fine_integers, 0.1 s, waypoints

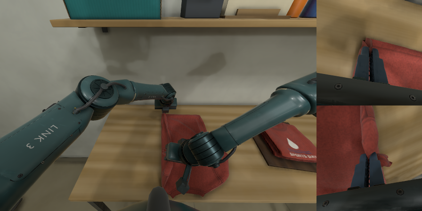R 352 -54 884, 37 26 -89, 3 96 29, 4. L 653 -35 860, 45 1 -89, 1 -100 -1, 4. Base. Head 0 38. Camera 116 0 1319, 79 0 -61, 0 -100 0
35178,-5430,88447,1198,27383,3962,387,65297,-3527,86021,-30480,-104,-7261,390,0,0,0,17,6624

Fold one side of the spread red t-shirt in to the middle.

35138,-6201,87785,932,27410,3783,641,65222,-4023,85731,-30567,-86,-6946,619,-48,-46,-6,17,6622
